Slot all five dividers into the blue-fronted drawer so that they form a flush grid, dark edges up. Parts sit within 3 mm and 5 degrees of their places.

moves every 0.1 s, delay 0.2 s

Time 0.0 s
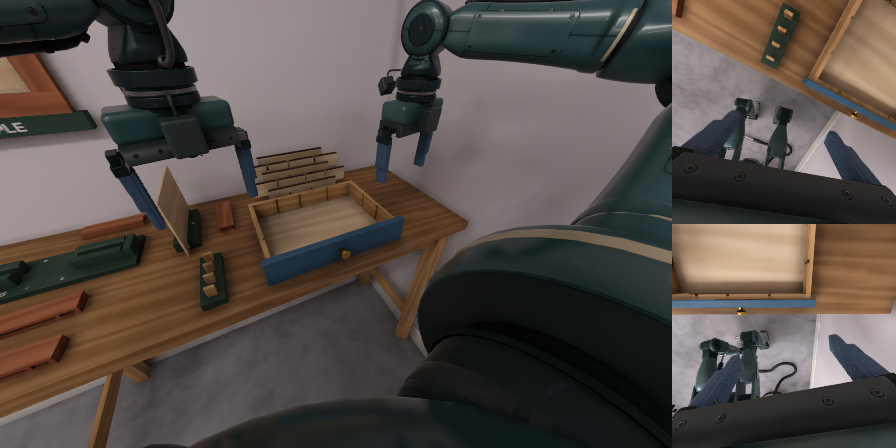C538 R534552357501600500578500562110e593503312 L458546315500600500578500562110e416504254

hold
L495500495
L487500487
L476500477
L467500468
L461500463
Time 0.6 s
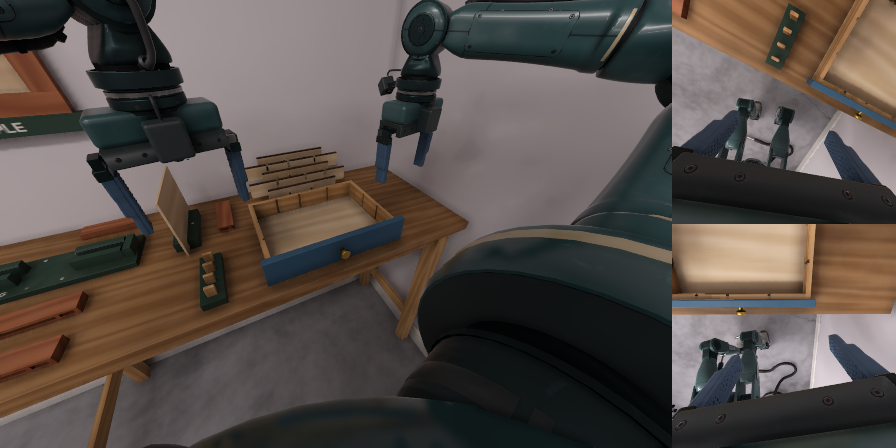C538 R534552357500600500578500562110e593503311 L453546310500600500578500562110e410504249

L460500461e464502459
L460500461e468503458
L460500461e471506457
L460500461e474509457
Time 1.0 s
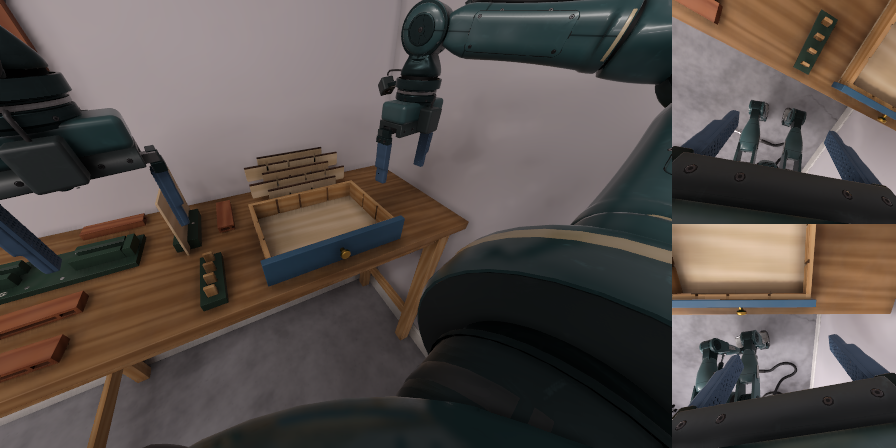C538 R534552357500600500578500562110e594503312 L438546296500600500578500562110e398505237

L461500462e477510456
L467500467e483509462
L475500475
L485500486
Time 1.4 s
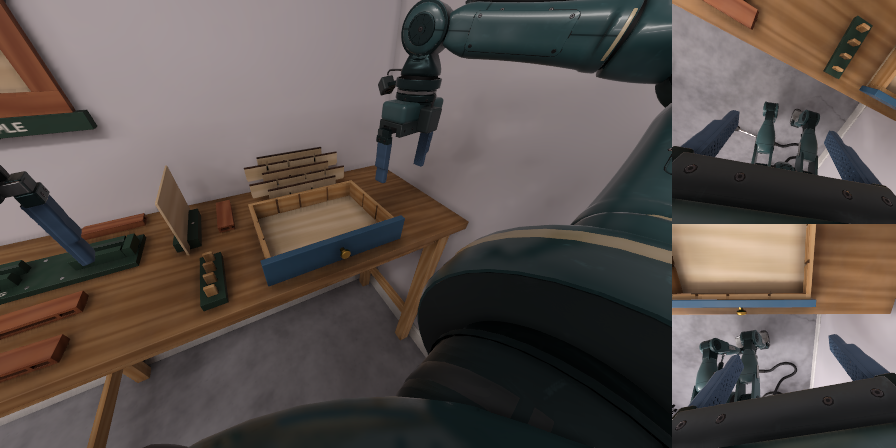C538 R534552357500600500578500562110e593503312 L422546280500600500578499562110e386508218

hold
L499500499
hold
hold
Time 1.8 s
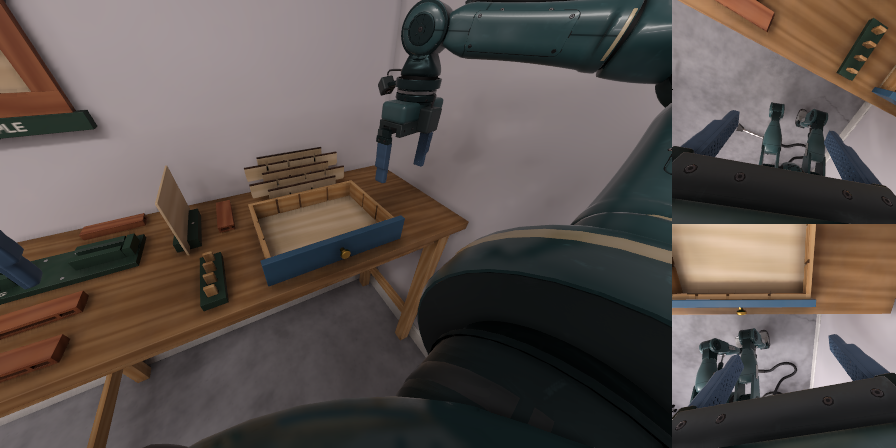C538 R534552357501600500578500562110e593503312 L416546275500600500578500562110e383510210

B503498501
B511492503
B522485507
B532478510
B540472513
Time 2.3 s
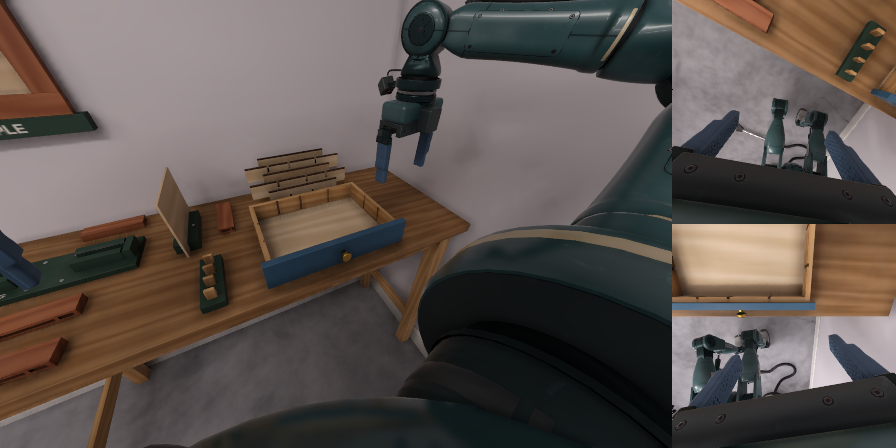C538 R534552357501600500578499562110e594503311 L416546275500600500578500562110e383510210

B546468515
B548467515
B547468515
B543471514
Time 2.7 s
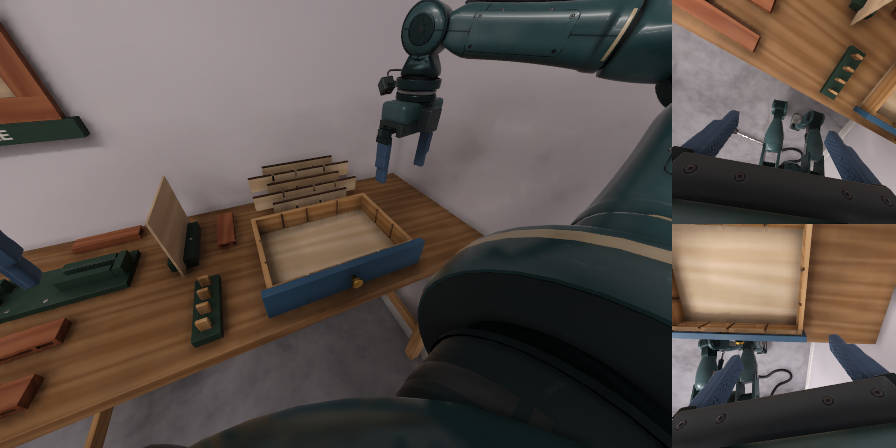C538 R534552357501600500578500562110e593503311 L416546275500600500578500562110e383510210

B537475512
B528481509
B517488505
B507495502
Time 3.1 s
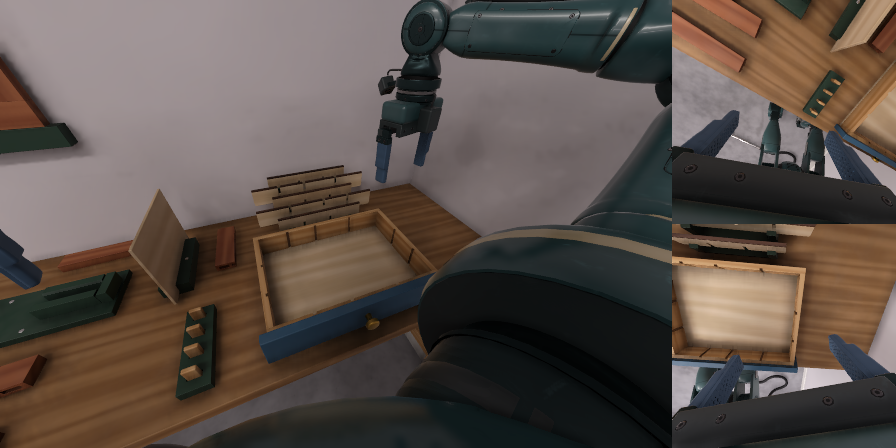C538 R534552357501600500578500562110e594503309 L416546275500600500578500562110e383510208

hold
hold
hold
hold
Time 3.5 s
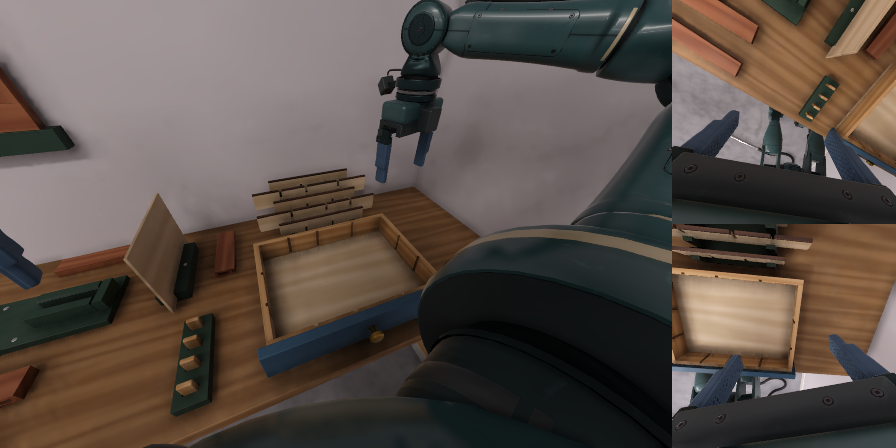C538 R534552357501600500578500562110e593503312 L416546275500600500578500562110e383510210

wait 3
R502501501500502501500
R505501503500506501500
R509502505499510502500
R511504506499513503500e510513499
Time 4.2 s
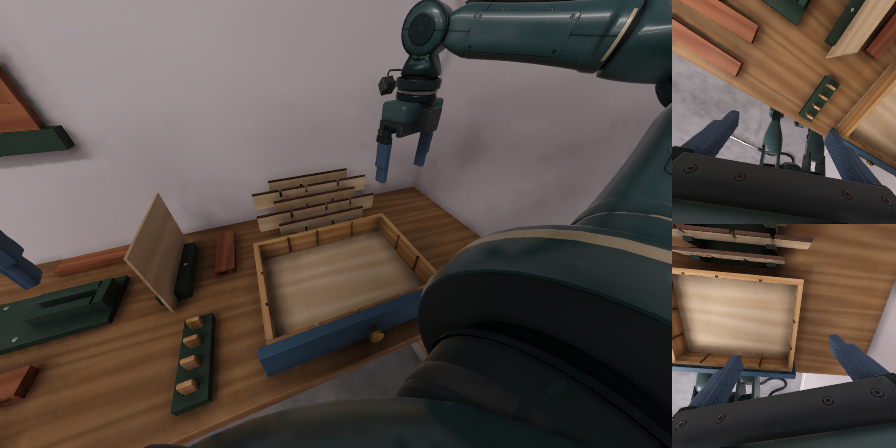C538 R534552357500600500579500562110e594503311 L416546275500600500578500562110e383510210

R513507507499517504500e513519500
R515509508498520505500e513522500
R515512509497522506500e513524500
R514515509495524506500e512528502
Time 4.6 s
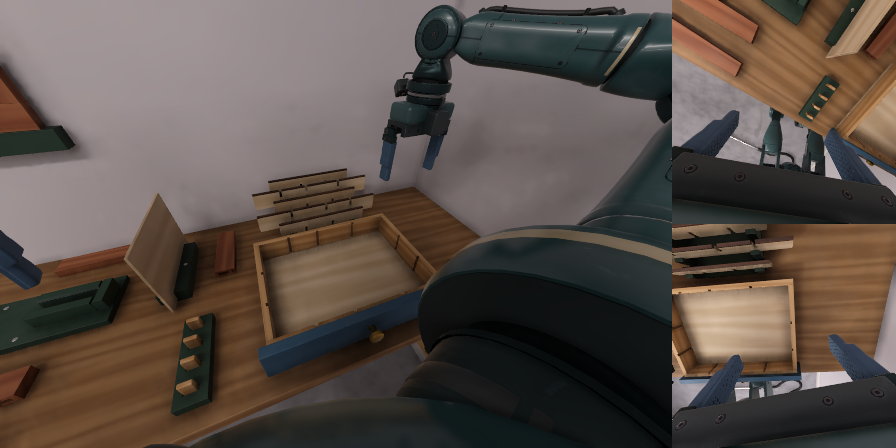C538 R539554360496600499589504546110e598508311 L416546275500600500578500562110e383510210

R511518509494525505500e510530504
R507521509493526505500e507532506
R502523509492527505500e504533508
R496525509490527504500e500537512
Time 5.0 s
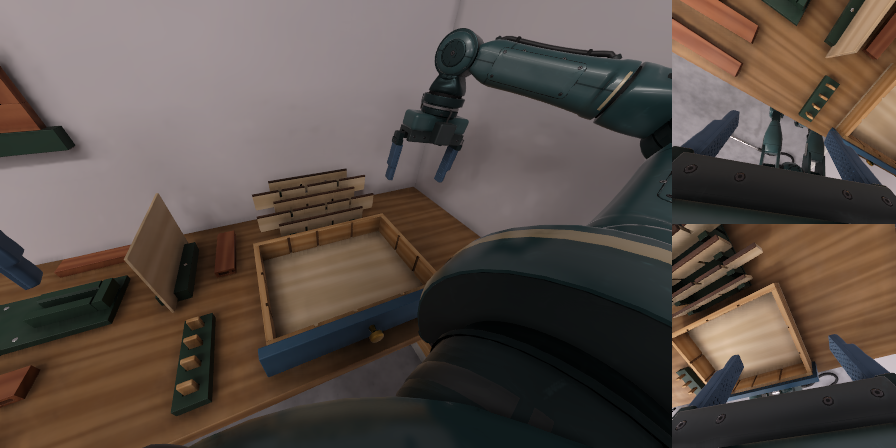C538 R544560363487599496598514512110e603520312 L416546275500600500578500562110e383510210

R490525509490525502500e495536516
R483524509490524501500e490532519
R477522508490523500500e485529520
R472519508490522498500e480525523 Le500500500
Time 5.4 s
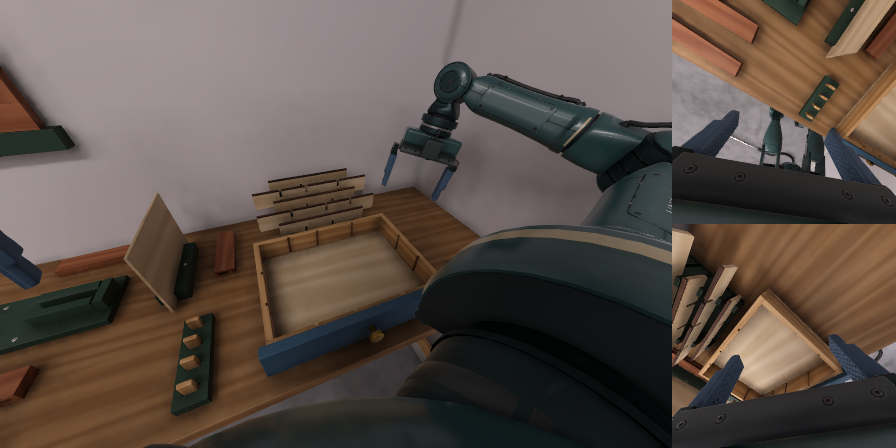C538 R543570367478597490594519472110e602534317 L416546275500600500578500562110e383510210

R468515508491520496500e477520524
R464510508493520494500e471515526
R462507507495518492500e471508524
R464502507497517492500e470502522
